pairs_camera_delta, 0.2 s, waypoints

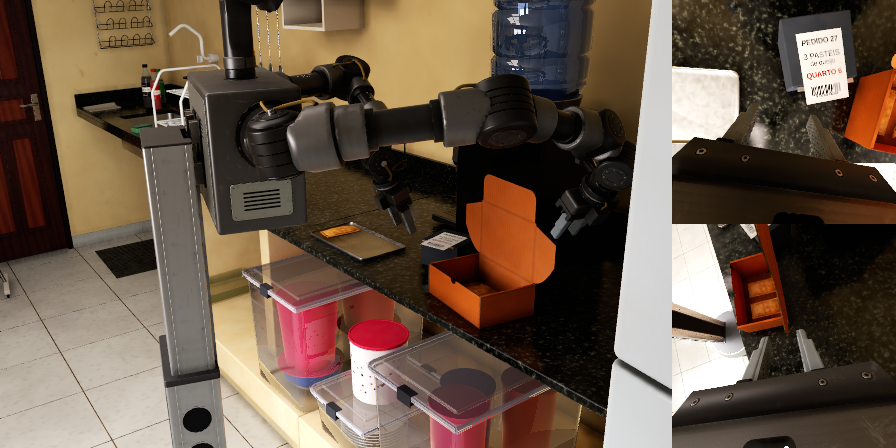R 483 13 1459, -21 60 78, 92 -16 37, 36. L 185 2 1872, 38 81 45, 41 29 -87, 67. Camera 749, -3 -94 -33

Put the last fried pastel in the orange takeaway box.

R: position x=+0 y=+0 z=+0 | L: position x=-37 y=-18 z=+53 rotation rx=-0.3 ry=-0.6 rz=+0.3
